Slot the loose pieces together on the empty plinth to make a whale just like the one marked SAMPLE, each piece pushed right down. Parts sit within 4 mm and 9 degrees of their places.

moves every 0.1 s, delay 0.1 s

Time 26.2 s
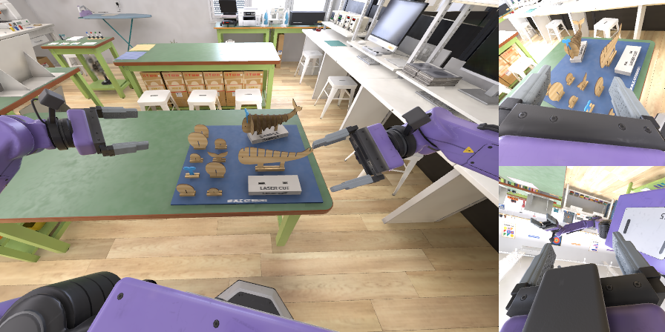C549 R542569310406532486527540412094e627544242 L429568344575533557543542420094e371583237

hold
R500498500 L500498500
R500494500e500494500 L500494500e500494500
R500487500e500487500 L500487500e500487500
R500479500e500479500 L500479500e500479500
R500473499e500474500 L500472500e500474501
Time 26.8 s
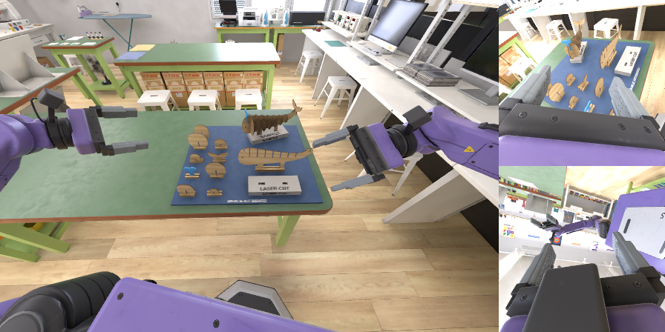C549 R542569310406532486527540412094e627544242 L429568344575533557543542420094e371583237

R500467499e499470499 L500466500e500471502
R500467500e500471499 L500467500e500471501
R500470500e500471500 L500470499e500471500
R500470500e500471500 L500471500e500471500
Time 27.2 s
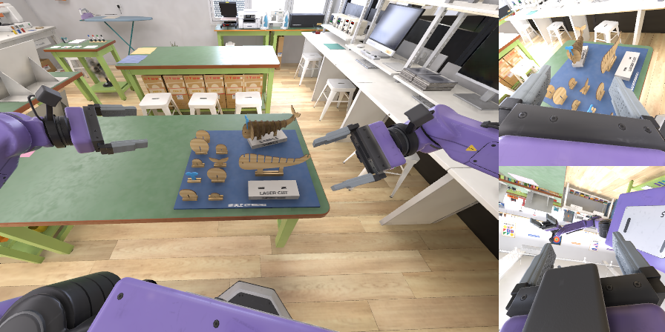C549 R542568310407532486527540412094e627544241 L429567344575533557543541420094e371583238

R500471500e500471500 L500471500e500471500
R500471500e500471500 L500471500e500471500
R500472500e500472500 L500472500e500472500
R500473500e500472500 L500472500e500472500
